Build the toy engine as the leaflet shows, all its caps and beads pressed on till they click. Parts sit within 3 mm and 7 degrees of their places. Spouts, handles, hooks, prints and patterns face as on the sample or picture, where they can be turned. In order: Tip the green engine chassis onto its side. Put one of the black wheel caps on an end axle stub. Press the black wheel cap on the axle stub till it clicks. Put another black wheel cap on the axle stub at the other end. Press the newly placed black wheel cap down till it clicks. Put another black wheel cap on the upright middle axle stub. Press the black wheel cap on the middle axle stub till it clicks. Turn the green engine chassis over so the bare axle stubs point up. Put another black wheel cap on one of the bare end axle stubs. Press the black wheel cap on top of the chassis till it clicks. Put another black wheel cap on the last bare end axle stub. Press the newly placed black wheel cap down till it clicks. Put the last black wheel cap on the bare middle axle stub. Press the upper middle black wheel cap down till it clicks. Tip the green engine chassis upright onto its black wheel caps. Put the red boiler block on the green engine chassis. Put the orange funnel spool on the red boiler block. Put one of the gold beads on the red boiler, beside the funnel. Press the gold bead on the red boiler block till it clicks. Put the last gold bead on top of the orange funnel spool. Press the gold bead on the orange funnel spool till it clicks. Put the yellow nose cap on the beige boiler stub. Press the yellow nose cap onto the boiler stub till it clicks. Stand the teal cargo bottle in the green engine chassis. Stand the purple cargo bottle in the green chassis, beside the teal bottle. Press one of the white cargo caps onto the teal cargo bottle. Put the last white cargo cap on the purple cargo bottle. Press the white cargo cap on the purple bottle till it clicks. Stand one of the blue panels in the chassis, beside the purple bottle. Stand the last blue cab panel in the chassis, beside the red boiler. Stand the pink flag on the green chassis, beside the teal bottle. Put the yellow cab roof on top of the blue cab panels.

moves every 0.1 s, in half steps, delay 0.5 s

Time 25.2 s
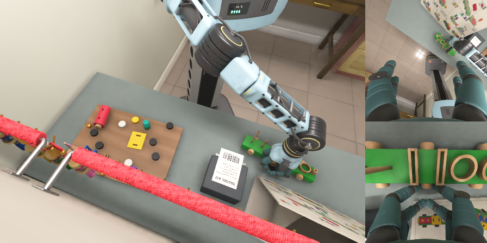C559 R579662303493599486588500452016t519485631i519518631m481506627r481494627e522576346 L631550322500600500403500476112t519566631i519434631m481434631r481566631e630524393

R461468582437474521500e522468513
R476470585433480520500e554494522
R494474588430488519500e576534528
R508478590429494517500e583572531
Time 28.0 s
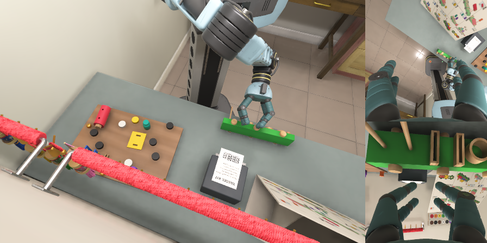C559 R559641333483553417598507484035t518474631i519525631m481525631r481475631e520563345 L631550322500600500403500476112t519566631i519434631m481434631r481566631e630524393

R367526495557474497500e273570579
R368542503554474496500e294598599
R368548514550474495500e330602615
R368550524546476497500e362590624
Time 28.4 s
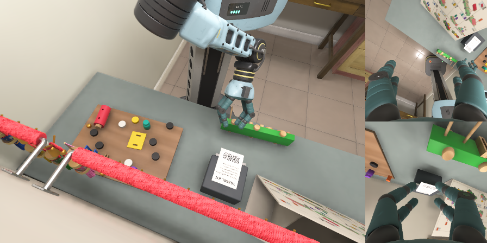C559 R538636330488581442599517503035t518474631i519525631m481525631r481475631e483550345 L631550322500600500403500476112t519566631i519434631m481434631r481566631e630524393

R368548535546476497500e395568621
R374548541544478498500e421550611
R393544540536482499500e448534587
R419540534526486500500e469522562
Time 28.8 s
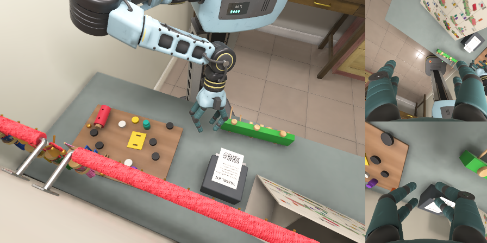C559 R518642330496595468597511521035t518474631i519525631m481525631r481475631e449562359 L631550321500600500403500476112t519566631i519434631m481434631r481566631e631524393

R449528524515492500500e484514534
Re494506517
hold
hold
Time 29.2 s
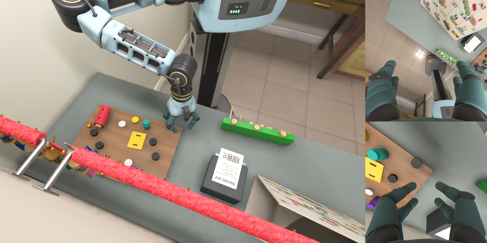C559 R498650336501600491594502535035t518474631i519525631m481525631r481475631e434572377 L630550322500600500403500476112t519566631i519434631m481434631r481566631e630524393

hold
hold
hold
hold
